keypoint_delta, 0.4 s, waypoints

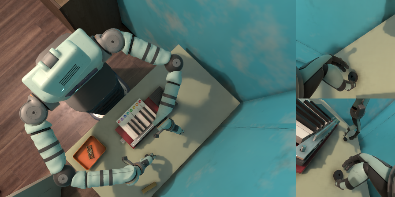R 11 1174 -185, 0 100 0, 91 0 42, 37, tips 13 14 105, 20 64 105, 5 64 105. L 167 1173 -30, 0 100 0, -94 0 33, 37, tips 12 -15 105, 20 -64 105, 5 -64 105. Base. Camera 1208, 1 99 13, 100 -1 0

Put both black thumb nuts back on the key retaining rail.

R501519503496501498504501501t500500500i500500500m500500500 L500520500497500501505500498t500500500i500500500m500500500 B500500500
